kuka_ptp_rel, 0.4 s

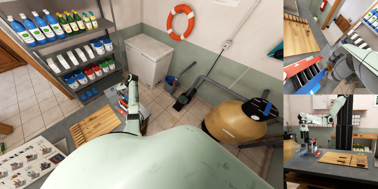R joints 39 30 72 35 -90 -69, 624 -278 161, 0 0 -100, 83 56 0, 20, tips 20 34 149, 30 73 150, 8 73 150, -13 49 79. Torso joints 831. Base. Camera 85 -50 940, 43 -39 -82, -67 -74 0

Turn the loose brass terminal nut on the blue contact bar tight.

PTP_REL {A1 -3.40, A2 -8.98, A3 14.29, A4 -13.91, A5 11.74, A6 32.80}
GRIP(0.0)
SET_thumb({thumb_x 3.4, thumb_y 34.2, thumb_z -11.5})
SET_index({index_x -2.0, index_y -12.6, index_z -5.0})
SET_middle({middle_x -1.1, middle_y -14.4, middle_z -7.2})
SET_ring({ring_x 0.0, ring_y 0.7, ring_z -3.6})
